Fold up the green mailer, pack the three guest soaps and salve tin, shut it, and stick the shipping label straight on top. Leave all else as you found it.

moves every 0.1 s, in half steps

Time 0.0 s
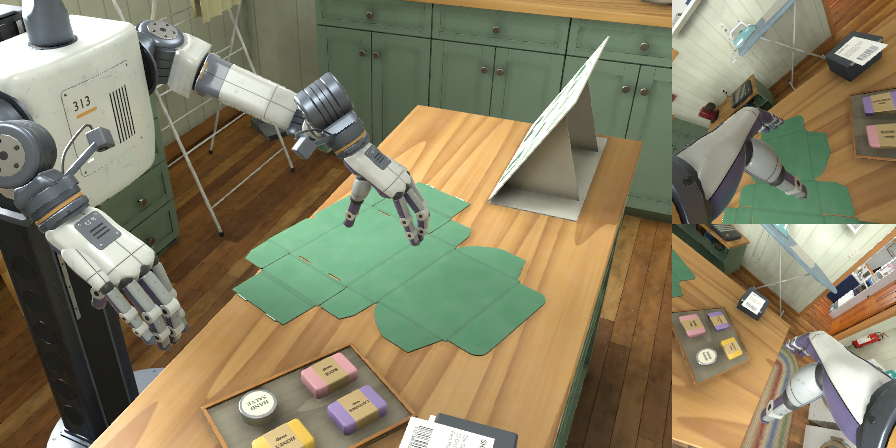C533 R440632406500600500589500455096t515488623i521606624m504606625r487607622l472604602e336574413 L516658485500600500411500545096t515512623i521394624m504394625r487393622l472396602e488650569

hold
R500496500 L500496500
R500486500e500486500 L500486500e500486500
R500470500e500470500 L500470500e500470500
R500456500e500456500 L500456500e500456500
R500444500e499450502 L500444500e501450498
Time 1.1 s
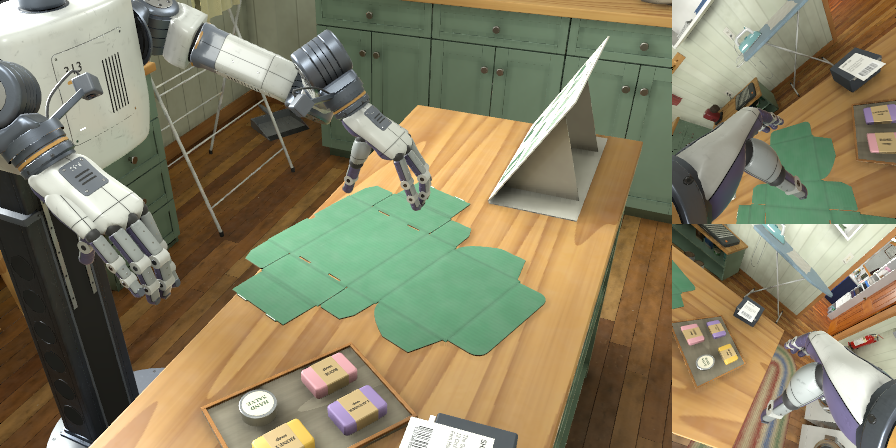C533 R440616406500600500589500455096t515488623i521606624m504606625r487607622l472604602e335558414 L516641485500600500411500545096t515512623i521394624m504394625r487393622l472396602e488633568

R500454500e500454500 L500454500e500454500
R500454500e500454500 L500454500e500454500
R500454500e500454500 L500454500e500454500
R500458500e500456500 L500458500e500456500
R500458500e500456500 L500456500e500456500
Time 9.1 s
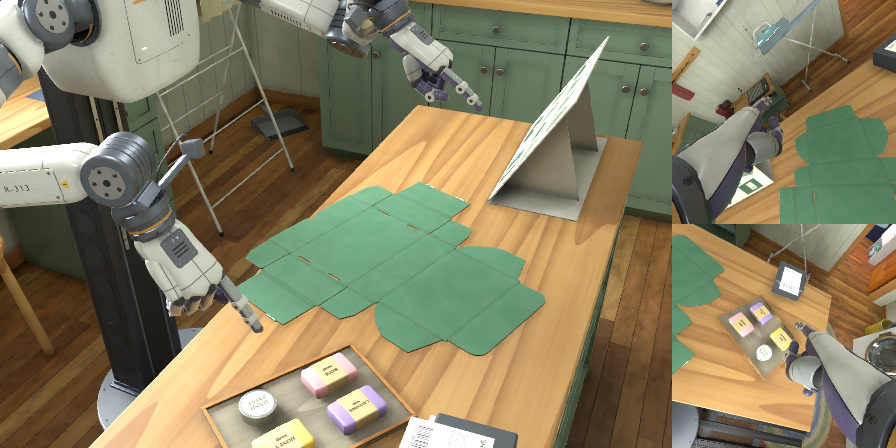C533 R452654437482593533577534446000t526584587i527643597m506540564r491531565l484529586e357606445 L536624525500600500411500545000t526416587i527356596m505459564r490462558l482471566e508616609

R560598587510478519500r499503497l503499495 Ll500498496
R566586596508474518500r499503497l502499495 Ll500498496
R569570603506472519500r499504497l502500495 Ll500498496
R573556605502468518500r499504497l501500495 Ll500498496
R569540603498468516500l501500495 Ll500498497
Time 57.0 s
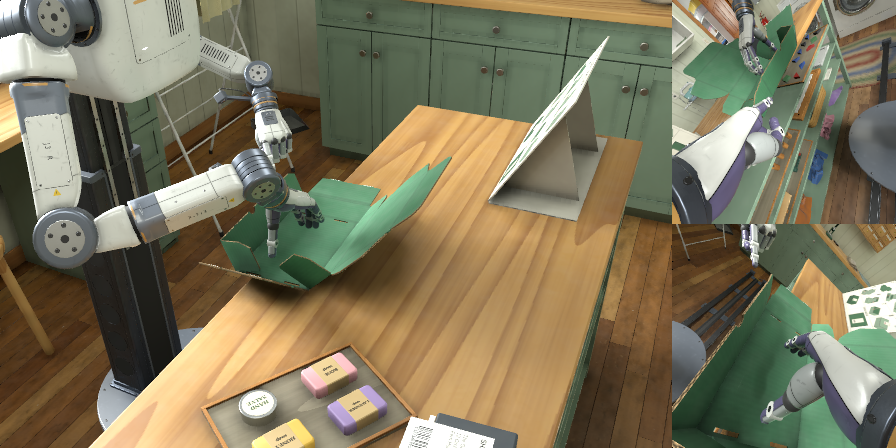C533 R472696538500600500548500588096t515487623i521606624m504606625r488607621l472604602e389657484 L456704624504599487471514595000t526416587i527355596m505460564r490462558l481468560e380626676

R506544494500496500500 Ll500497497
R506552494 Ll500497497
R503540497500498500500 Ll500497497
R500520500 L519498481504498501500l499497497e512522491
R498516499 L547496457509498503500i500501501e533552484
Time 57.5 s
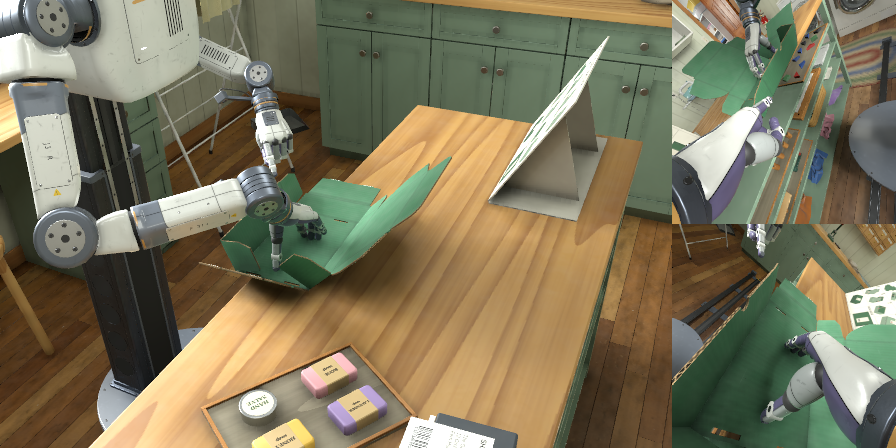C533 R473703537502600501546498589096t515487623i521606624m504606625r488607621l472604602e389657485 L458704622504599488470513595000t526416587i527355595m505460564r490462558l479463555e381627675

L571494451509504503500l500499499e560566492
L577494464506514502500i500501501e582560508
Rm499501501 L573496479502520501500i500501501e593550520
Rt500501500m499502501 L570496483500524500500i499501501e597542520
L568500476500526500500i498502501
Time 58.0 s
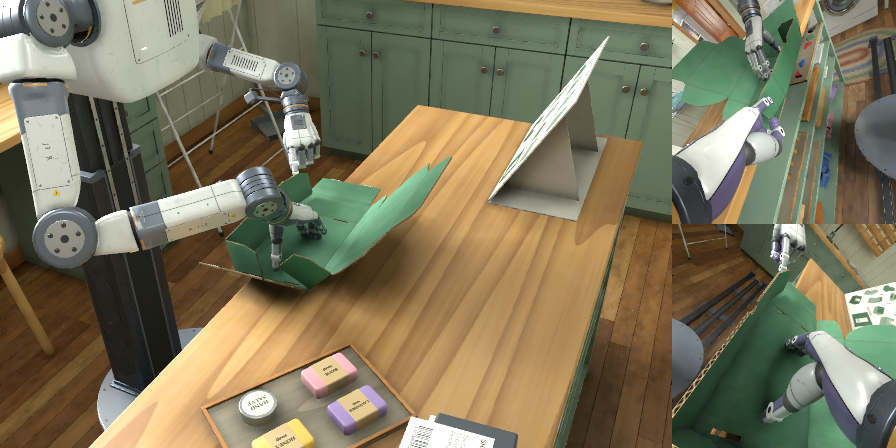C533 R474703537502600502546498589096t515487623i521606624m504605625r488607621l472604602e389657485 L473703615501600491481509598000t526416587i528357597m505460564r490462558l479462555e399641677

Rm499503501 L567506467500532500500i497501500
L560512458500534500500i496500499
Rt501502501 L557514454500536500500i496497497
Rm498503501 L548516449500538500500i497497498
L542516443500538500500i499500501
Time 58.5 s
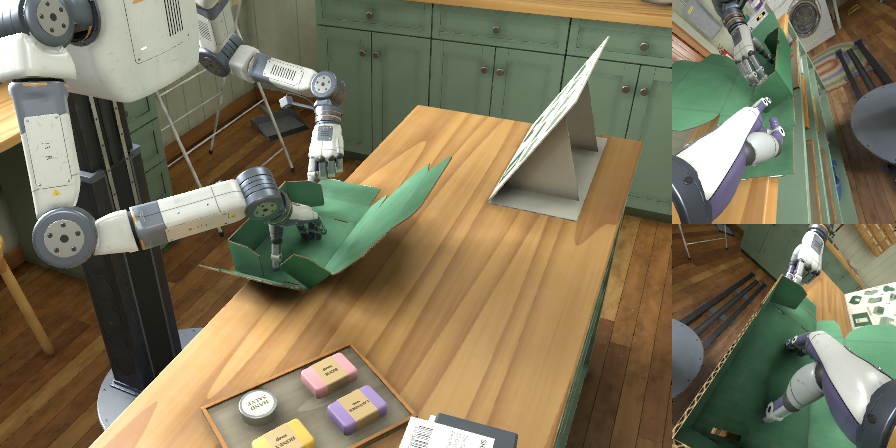C533 R474703537502600502546497589096t515487623i521606624m504605625r488607621l472604602e388657485 L486705605499600491510509599000t526416587i524356596m505460564r490462558l479462555e426649676

Rm498503501 L525514437500534500500i502500501
Rt501502500 L503508437500526500500i505500501e548526462
Rm498504501 L476506443500518500500i507499499e514522467
L456506450i508498497
Rt501503500 L461504467i506496494
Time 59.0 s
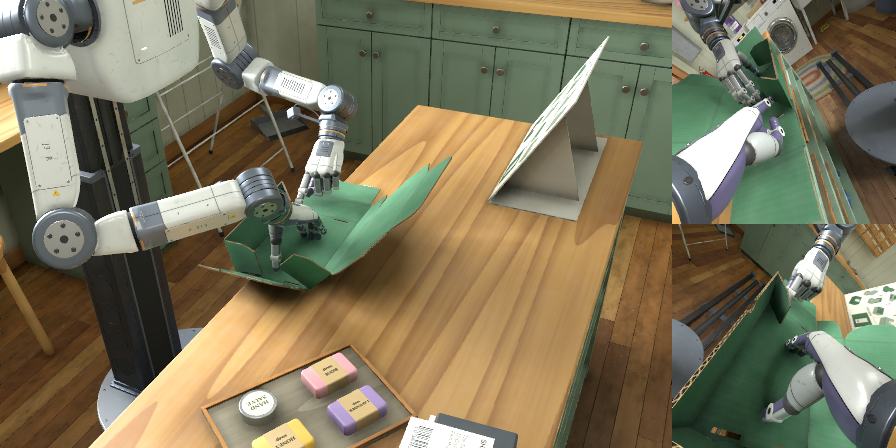C533 R474703537502600502546497589096t515488623i521606624m504606626r488607621l472604602e388657485 L485707591498600492530509595000t526416587i530356597m505460564r490462558l479462555e436654669

L480502484i501496493
Rt500503500 Li495495493
Rm498504500 L502502501i490495493
Rt500502501 Li489495492
Li492497494
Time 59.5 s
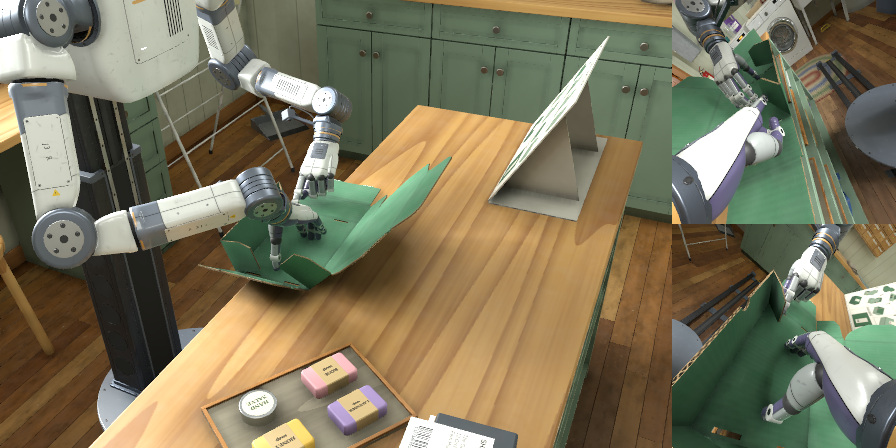C533 R473703537502600502546497589096t516490623i521606624m504606626r488607621l472604602e388657485 L482708589498600492530509595000t526416587i521349586m505460564r490462558l479462555e434655668

Li499500499
Rm498505500 Li507502504
Li513503504
Li513503503
Li513505505
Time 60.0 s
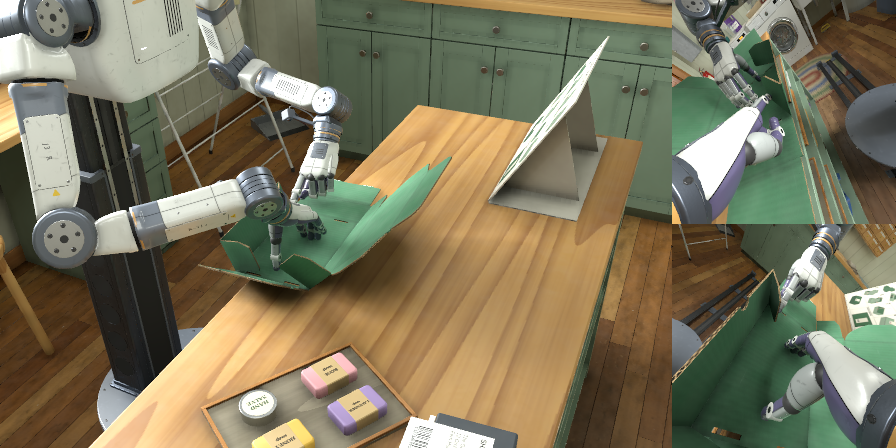C533 R473703537502600502546497589096t516491623i521606624m504606626r488607621l472604602e388657485 L482708589498600492530509595000t526416587i532353592m505460564r490462558l479462555e434655668

Li507510511
L519500511i499513514
Rm498506499 L541496527i489511511
Rt500502500 L562492548499502502500i487504505
L564490563499504502500i488495495
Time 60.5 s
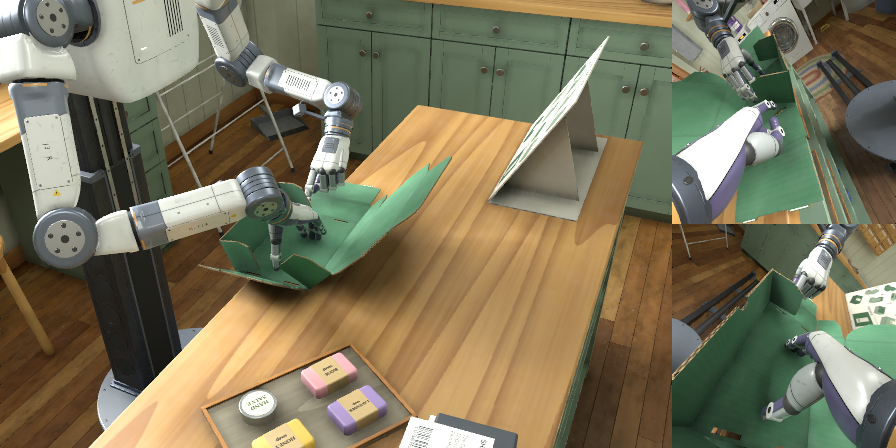C533 R473703537502600501546498589096t516491623i521606624m503609625r488607621l472604602e389657485 L490707595497600491531509595000t526416587i524365606m505460564r490462558l479462555e438653670

L568488571497506501500i497492492
Rt500502500m499502500 L572486572497506501500i503493492e543482515
Rm499501501 L595488555496506501500
L622492533495506502500i503498498
Rm500500501 L642496506495506502500i502499499
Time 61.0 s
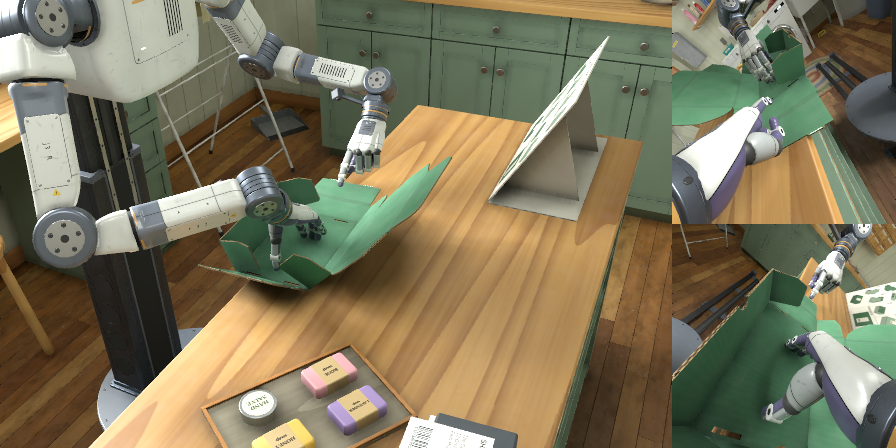C533 R473703537502600501546498589096t516491623i521606624m503609625r488607621l472604602e389657485 L512704608496599488535513593000t526416587i526357597m505460564r490462558l479462555e452650671

Rm500499501 L645498486
L642502466
Rm500499501 L633506448
Rm500498501 L583516434505500498500
L514526426508502496500
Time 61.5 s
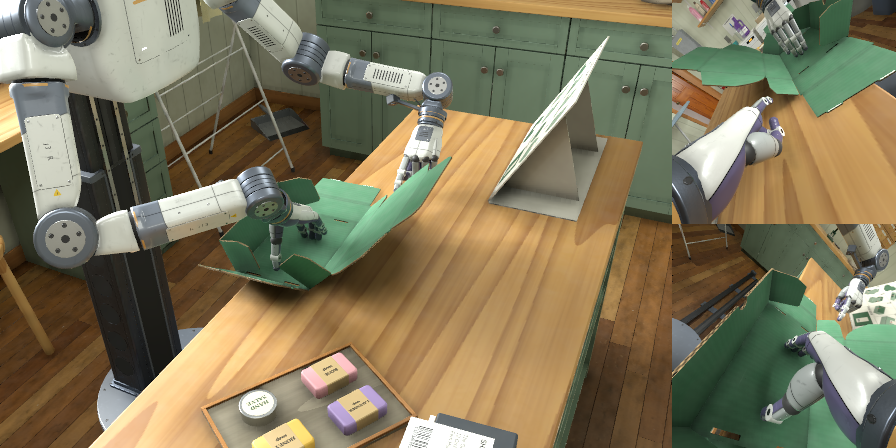C533 R474703537502600501546498589096t517490622i521606624m504608625r488607621l472604602e389657485 L540705597495599488537513592000t526416587i527357597m505460564r490462558l479462555e480646650

Rt499502500 L458520445508500496500
Rt498502501m499497502 L442500473506500496500
L440484502
L440478513
Rm500497501 L437480509
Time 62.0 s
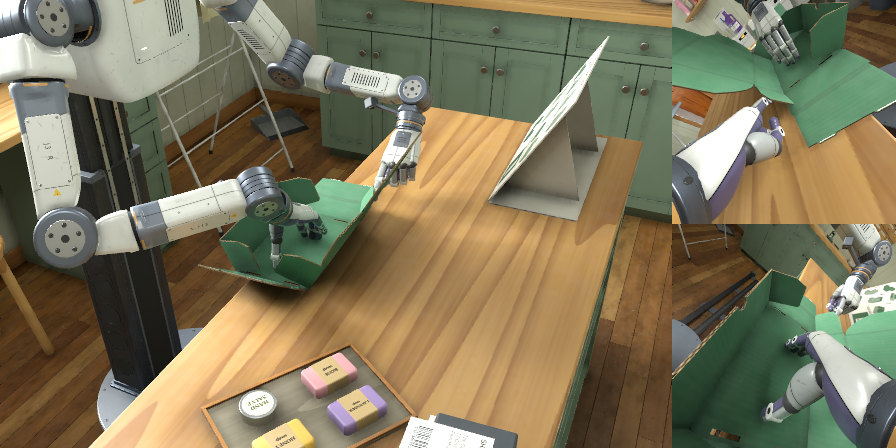C533 R474703538502600502546498589096t516490623i521606624m504608625r488607621l472604602e389657485 L526704594497600492537509593000t526416587i526357597m505460564r490462558l479462555e471650655

Rm500497501 L435486498i501501502
L436496483
Rt498503500 L439504470
Rm500496501 L451508453i503499499
L465510443i504497496
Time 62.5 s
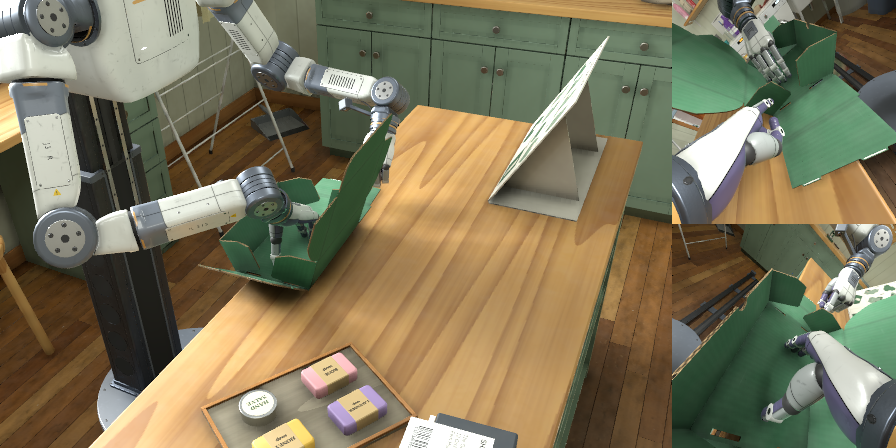C533 R474703538502600501547498588096t515490623i521606624m504608625r488607621l472604602e389657485 L512703588497600492537509593000t526416587i527358599m505460564r490462558l479462555e461653660

Rm500495502 L485512435i504496494
L498516434i502496494
L504516448i498496493
L504510476i494498497
Rt499502501 Li492502502
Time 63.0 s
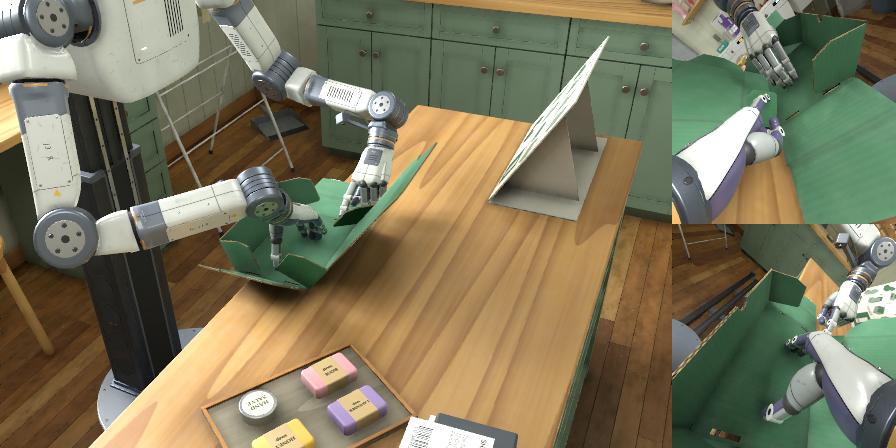C533 R474703538502600502546498589096t515490623i521606624m504608625r488607621l472604602e389657485 L511706576497600492537509592000t526416587i528353591m505460564r490462558l479462555e462656652

Rm501494501 Li492505508
Rt500502500 Li495504507
Rt500502500m501494502 Li500505507
Li506507507
Li511500499
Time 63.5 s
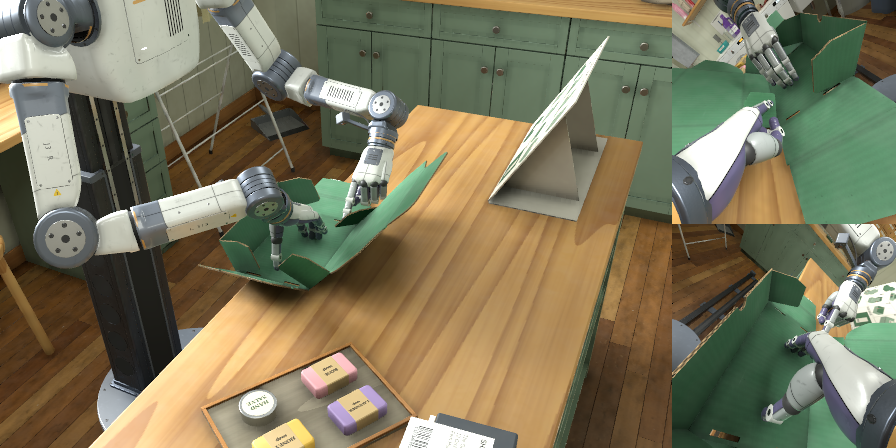C533 R474703538502600502547498588096t515490622i521606624m504607625r488607621l472604602e389657485 L511705577497600491537509592000t526416587i526361602m505460564r490462558l479462555e462656652

Li512496494
Li509496493
Li501495493
Li491496495
Li487497498
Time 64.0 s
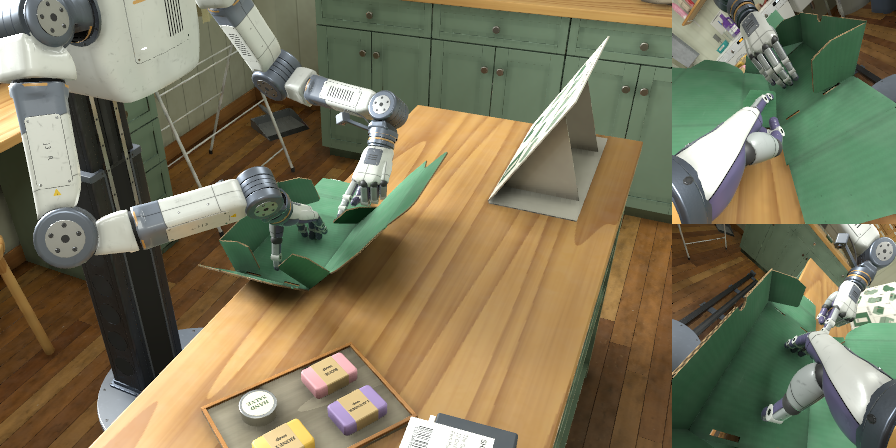C533 R474703538502600502547498588096t515490622i521606624m504607625r488607621l472604602e389657485 L511706577497600492537509592000t526416587i530353592m505460564r490462558l479462555e462656652

L503502499i487502503
Rm500493501 Li486507508
Li491509510
Li499509510
Li511506507
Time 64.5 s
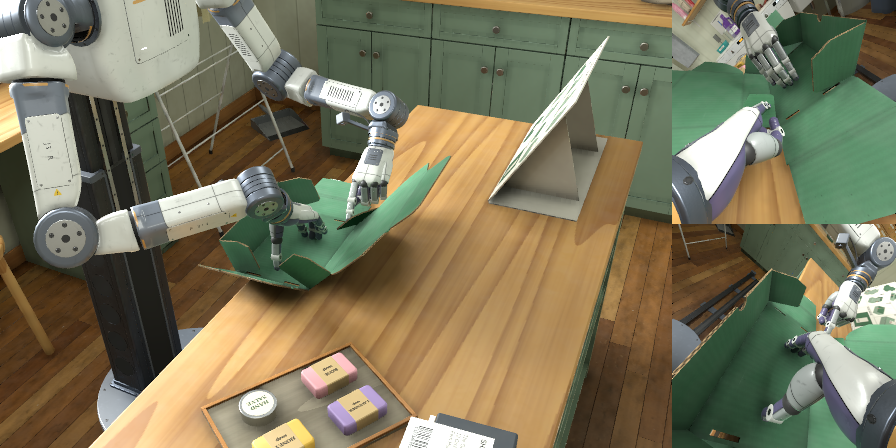C533 R474703538502600501546498589096t515490622i521606624m504607625r488607621l472604602e389657485 L511706577497600491537509592000t526416587i518362602m505460564r490462558l479462555e462656652

Rt500502501 Li513501501
Li514495493
Rm500493502 Li513494491
L500496517i507491488e492500510
L498488546i498490488e485494531
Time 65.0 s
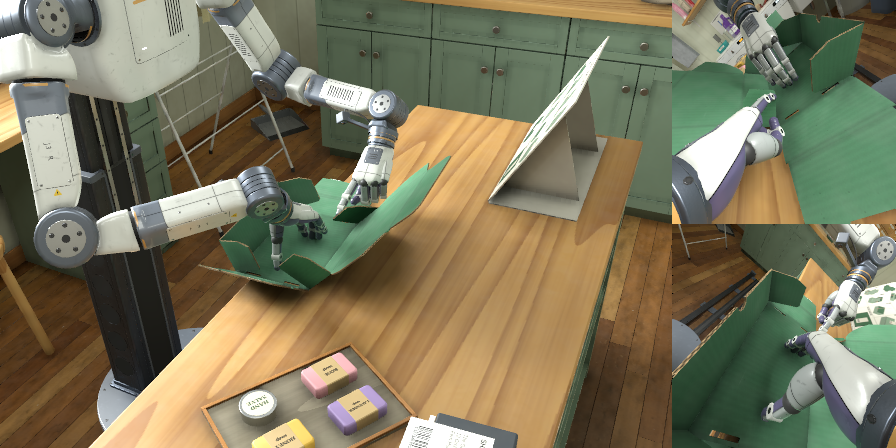C533 R474703538502600502546498589096t515490623i521606624m504607625r488607621l472604602e389657485 L511705579497600492537509592000t526416587i538355593m505460564r490462558l479462555e462656652

L496486575500498500500i488493493
L495492592499496502500i487500502
Rt501502500 L496500600497494503500i493505508
Rm500493502 L498498601492494506500i500504506
L495474579476492513500i502503504
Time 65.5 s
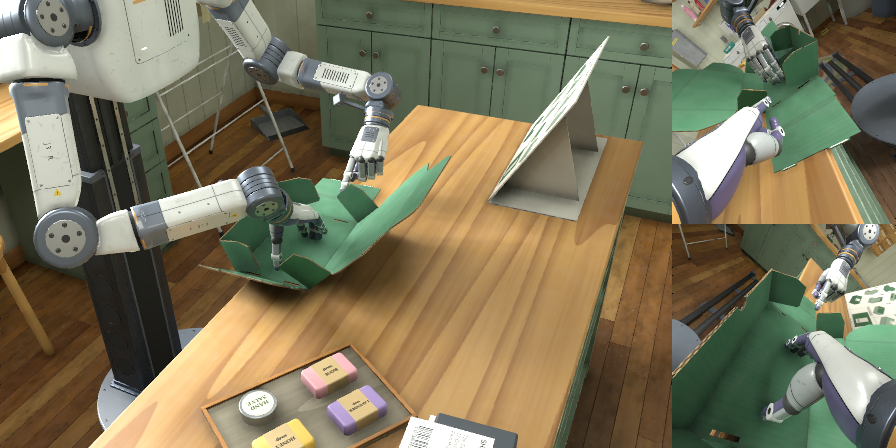C533 R474703538502600501546498589096t515490623i521606624m504607625r488607621l472604602e389657485 L510703599496599489534512593000t526416587i525354594m505460564r490462558l479462555e455651667

Rm500492502 L491444543462490524500
L488432498469486540500
L488440462491488556500i500501501
L488450438508490567500
Rm501492502 L489454435515490571500i500501501
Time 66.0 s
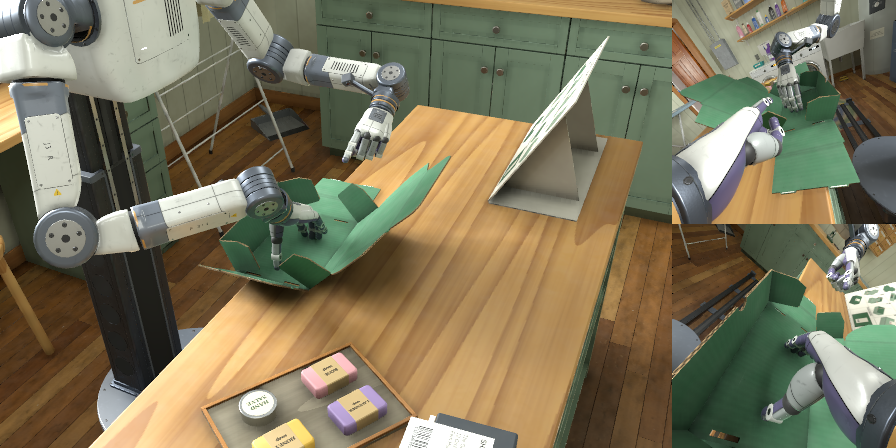C533 R474703538502600502546498589096t515490623i521606624m504607625r488607621l472604602e389657485 L506690598465589472515535592000t526416588i527356597m505460564r490462558l479462555e457651666

L487456436517490570500
L488458438516490569500
L486458438516490569500
L486460438516488569500
L490470452513492552500
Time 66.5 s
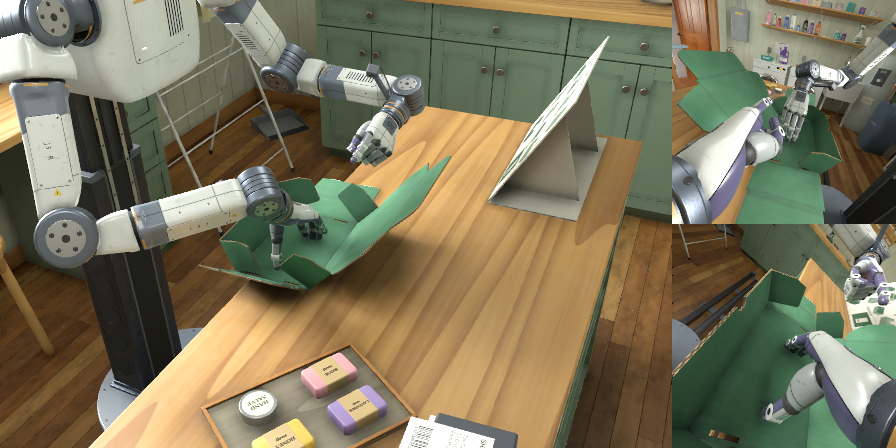C533 R474703538502600502546498589096t516490623i521606624m504607625r488607621l472604602e389657485 L500677582420555478488521597000t526416588i527357597m505460564r490462558l479462555e467653655

hold
hold
Rt500502500
hold
L501500498
Lt504505508m501502506r500502506l501501505
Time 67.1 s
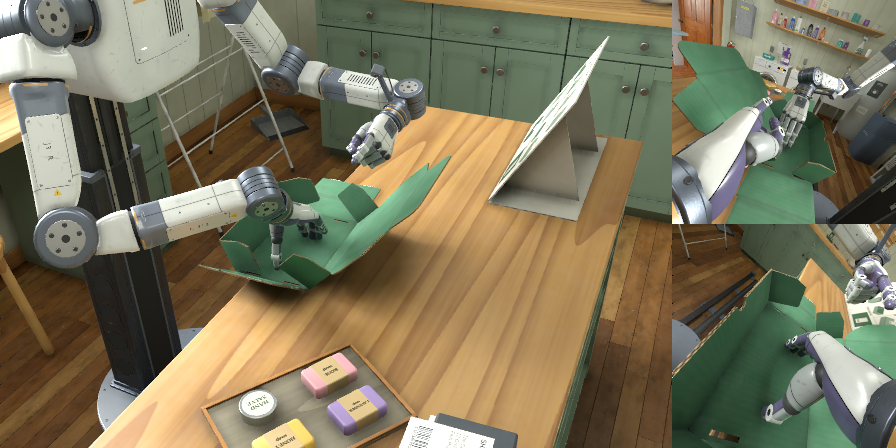C533 R474703538502600502546498589096t516490622i521606624m504607625r488607621l472604602e389657485 L500676580417551478486519597000t526416588i527357597m505460564r490462558l479462555e468653653

Rt499502501 Lt513523522m501499510r500500509l501500508
Rm500492501 L502502501499500502500t514530526m501499510r500500509l501500508
Lt515529519m500498510r499499510l499499508
Rm500492501 Lt516533512m499497510r498498510l499498508
Lt517539507m499496510r498497510l499498509
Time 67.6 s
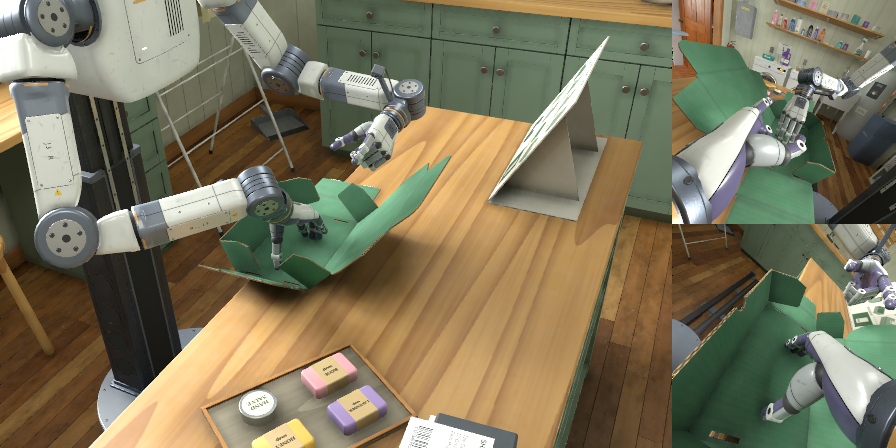C533 R474703538502600501546498589096t515490623i521606624m504606625r488607621l472604602e389657485 L500676580417550478486519597036t549458618i527357597m505458581r489462575l478462568e468653652

Rm500492502 Lt516536502m499495510r499496510l499497509
Lt516531496m500494510r500495510l499496508
Lt515525491m500493510r501494510l500495508
Lt514515491m500492510r500493510l500494508
Lt513507491m500491510r500492509l499493508
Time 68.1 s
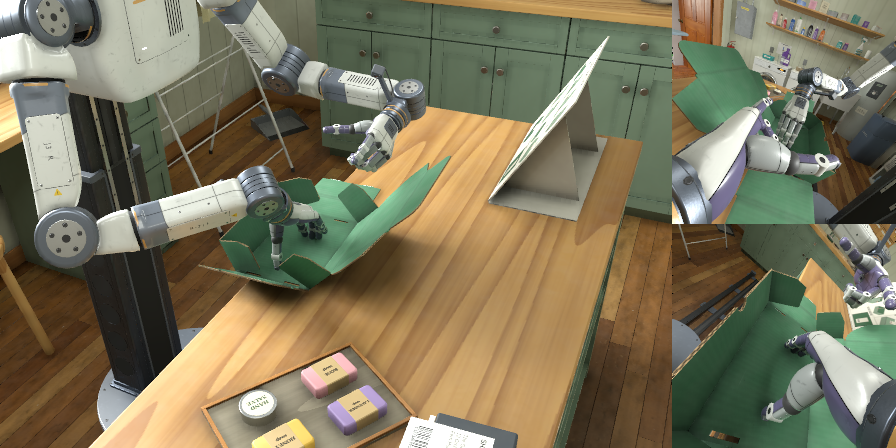C533 R474703538502600501546498589096t515490623i521606624m504606625r488607621l472604602e389657485 L500676580417550478486519597084t573501611i527357597m505448598r489453591l476455582e468653652

Lt510501493m500490509r499491509l500492507
Lt508499494m500489508r499490508l501491507
Lt506498496m500488508r500489508l500491506
Lm500487507r500488507l499490506
Lt503499498m500487506r500488506l499489505
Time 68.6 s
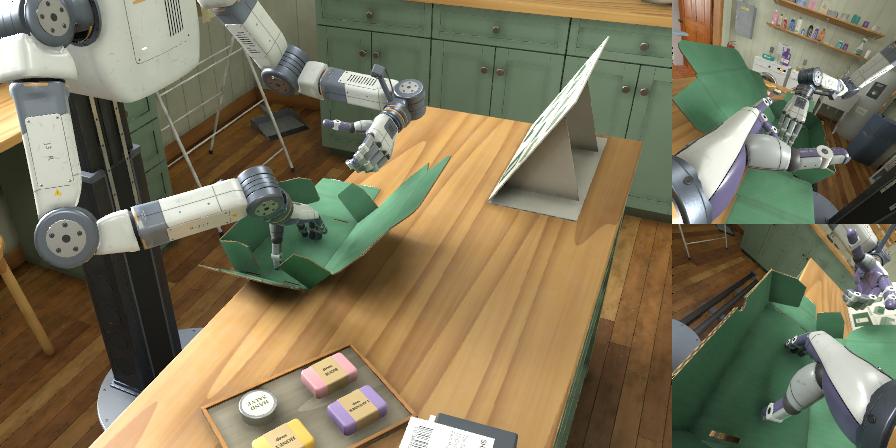C533 R474703538502600501546498589096t515490623i521606624m504606625r488607621l472604602e389657485 L500676580417551478486519597092t585500603i527357597m505429611r488436605l476441593e468653652

Rm501492502 Lt504499497m500486505r499487505l499489504
Lt504499497m500485504r499486504l498488503
Lt505499496m500485503r499486503l498488502
Lt507498493m500484502r499485502l498488501
Lt510496490m499484500r499485501l498487500
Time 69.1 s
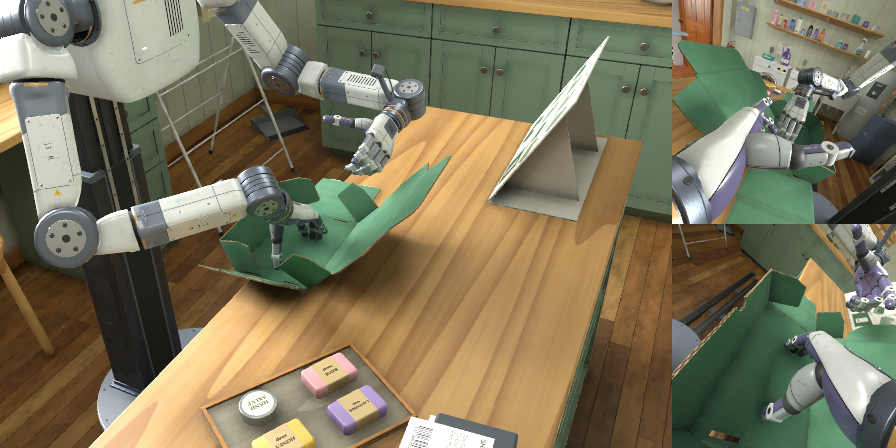C533 R474703538502600501547498588096t515490623i521606624m504606625r488607621l472604602e389657485 L500676580417551478486519597096t593497596i527357597m505405617r487414610l473421597e468653652

Lt510496489m499483499r499485500l497487499
Lt509496490m500483498r499484499l497487498
Lt508496490m500485497r499486498l497488498
Lt507496491m500489498r499489499l498491498
Lt507495490m500492499r500492500l498493499
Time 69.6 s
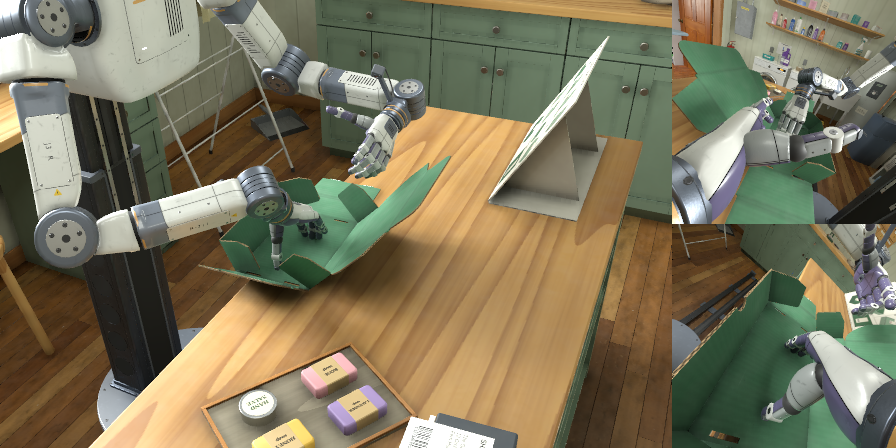C533 R474703538502600501547498588096t515490623i521606624m504606625r488607621l472604602e389657485 L500676580417551478486519597096t607491580i527357597m504381614r485391609l469402595e468653652

Lt505496491m500494500r500494500l498495500
Lm500494500r500494500l499495500
Lm500494500r499494500l499495500
Lm500494500r499495500l499495499
Lm500494499r500495500l499495499
Rm500492502 Lm500494499r500495499l498495499
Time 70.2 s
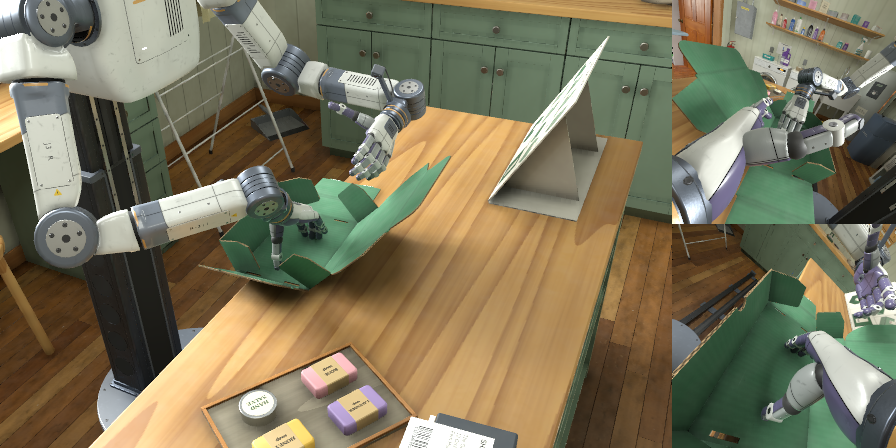C533 R474703538502600501547498588096t515490623i521606624m504606625r488607621l472604602e389657485 L500676580417551478486519597096t611487573i527357597m504371614r484382610l467394594e468653652

Lm500494498r500494499l498495499
Rt500502500m500492503 Lm500494498r500495499l498495498
Lm500494498r500495499l499495497
Lm500495498r499495499l499495497
Lm500495497r499495498l499496497
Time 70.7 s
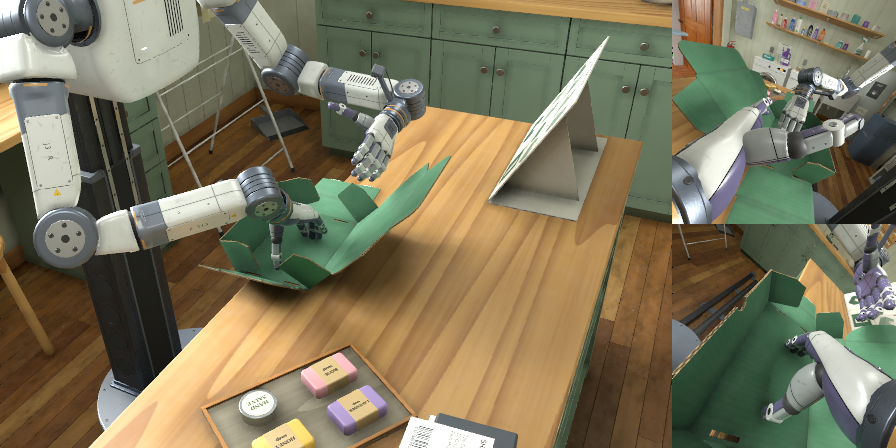C533 R474703538502600502546497589096t515491623i521606624m504606626r488607621l472604602e389657485 L500676580417551478486519597096t611487573i527357597m504360611r484372608l464384591e468653652

Lm500495497r499495498l499496498
Rm501492501 Lm500495497r500495497l499496498
Lm500496498r500495498l499497497
Lm500496498r500495498l498497497
Rm500493501 Lm500496497r500496498
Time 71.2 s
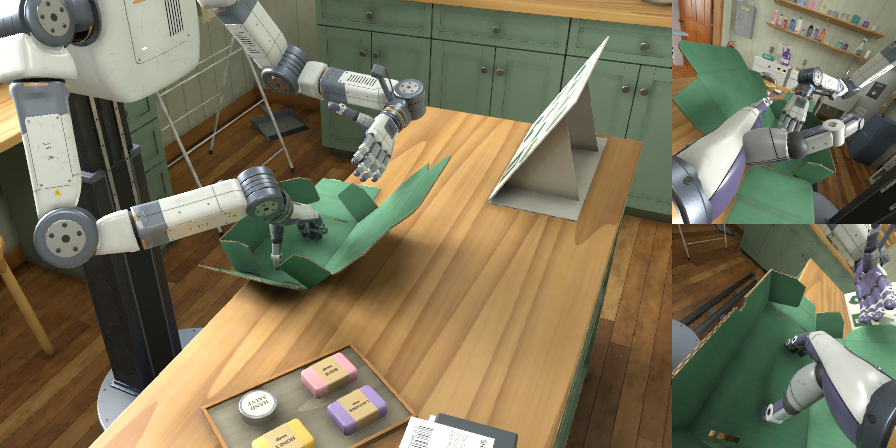C533 R474703538502600502546497589096t516491622i521606624m504606626r488607621l472604602e389657485 L500676580417550478486519597096t611487573i527357597m504352607r483363604l462378586e468653652

Lm500495496r499495496
Lm500496496r499494495
hold
Lr500497497
hold
hold
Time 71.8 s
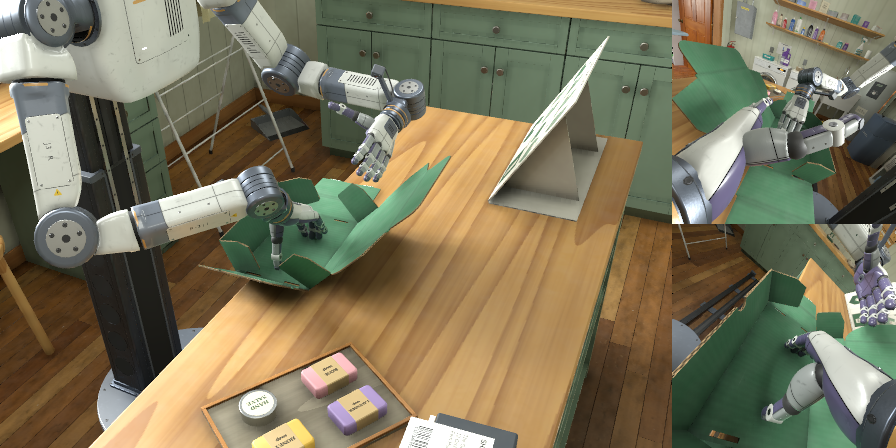C533 R474703538502600502546498589096t516491622i521606624m504606625r488607621l472604602e389657485 L500676580417551478486519597096t611487573i527357597m504347602r482355597l461377585e468653652

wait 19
Rm501493502
hold
hold
hold
hold
hold
Rm500493502
hold
hold
hold
hold
hold
hold
Rm500493501
hold
hold
hold
hold
L497522480
L491544465
L486552461499500497500
L488544474498500493500
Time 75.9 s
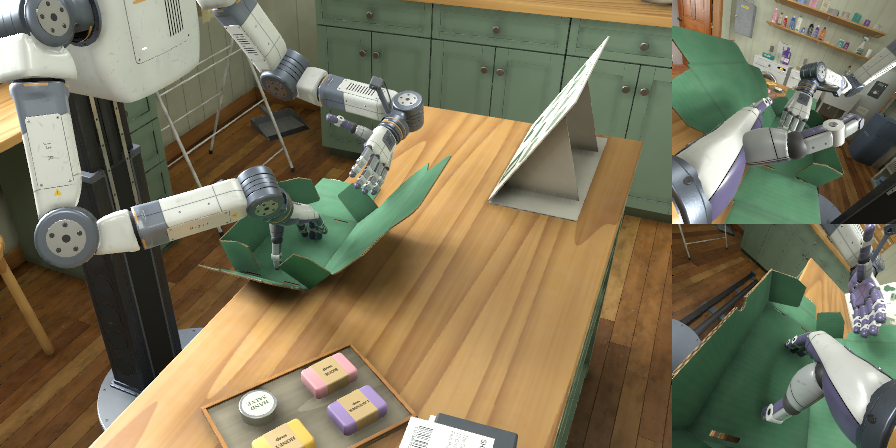C533 R474703538502600501546498589096t515491622i521606624m504606625r488607621l472604602e389657485 L498682575417551478486519597096t611487573i527357597m504347602r482355597l461377585e467655649

L489536490496500488500
L488530498495500485500
Rm501493502 L488526504492500482500
L485526505490500480500
L482524508490500475500
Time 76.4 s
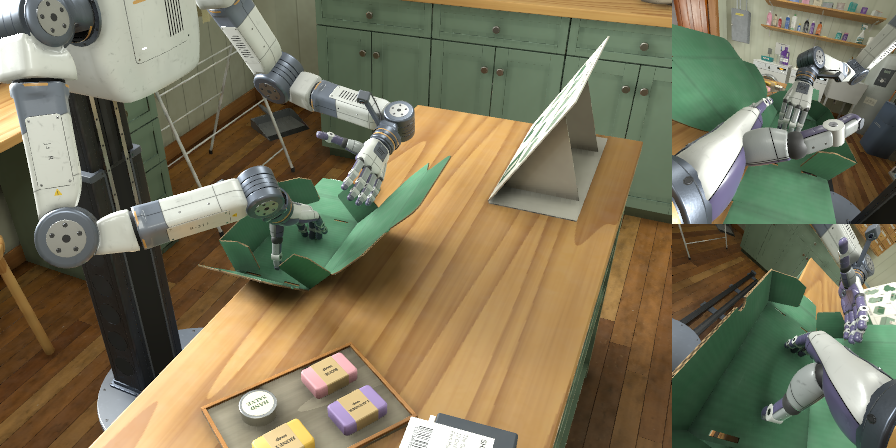C533 R474703538502600501546498589096t516491622i521606624m504606625r488607621l472604602e389657485 L495689574424560475489526596096t611487573i527357597m504347602r482355597l461377585e463657649

L480522510487500470500
L478520509486500467500l499501501
L477522505486500467500l498501500
L480524503486500467500l496501499
L480526501486500467500l497501500
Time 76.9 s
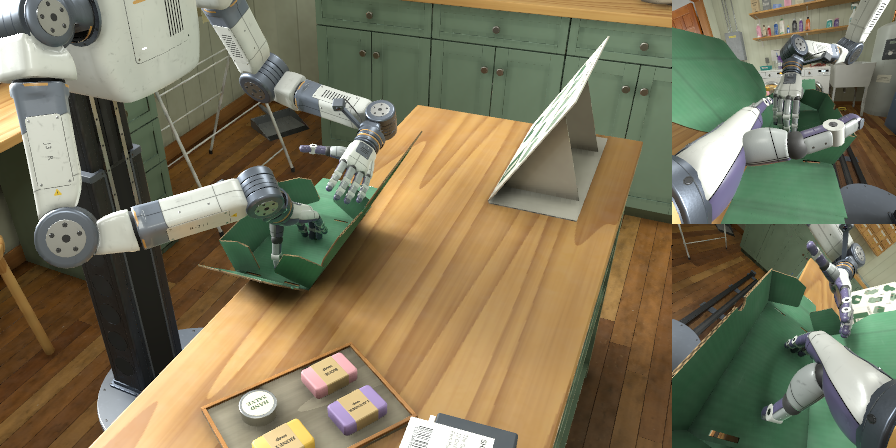C533 R474703538502600501547498588096t516491622i521606624m504607625r488607621l472604602e389657485 L491695576442574467498539592096t611487573i527357597m504347602r482355597l459377584e453658655

Rm500492502 L483528500484500467500l498501502
L485526499486500467500l501502503
L492518499491500478500l504503505
L496510501l507504506
Ll507503504
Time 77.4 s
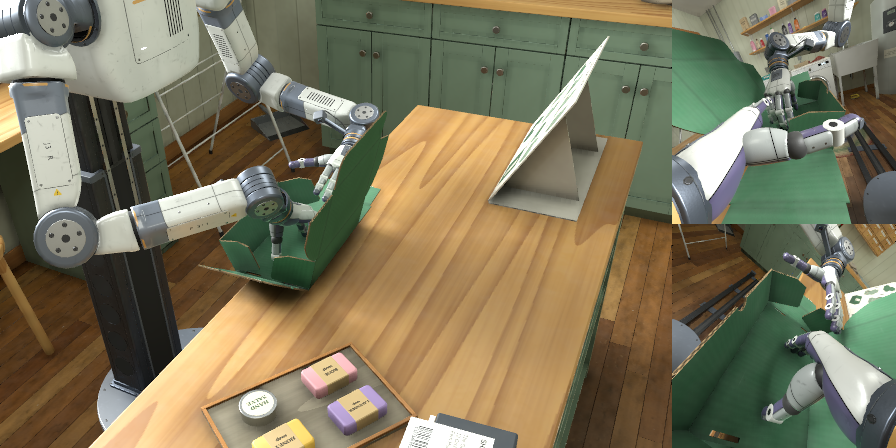C533 R474703538502600501546498589096t515491622i521606624m504606625r488607621l472604602e389657485 L488700576459582459507547588096t611487573i527357597m504347602r482355597l462377586e445659657

Ll503501501
L501504498501500503500l496496495
Ll490497496
Ll489498496
Ll489499495
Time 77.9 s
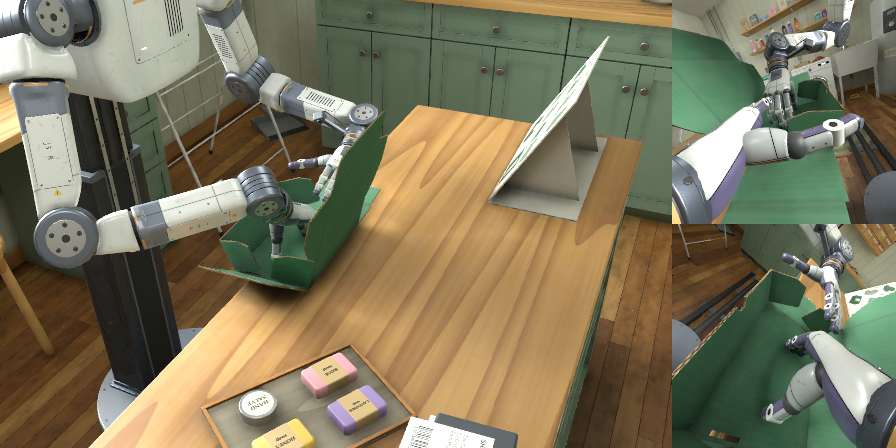C533 R474703538502600501546498589096t515491622i521606624m504606625r488607621l472604602e389657485 L488700576459582459507548588096t611487573i527357597m504347602r482355597l460375583e445659657

Ll492499495
Ll497497495
Ll505496494
Ll510495494
Ll511496496
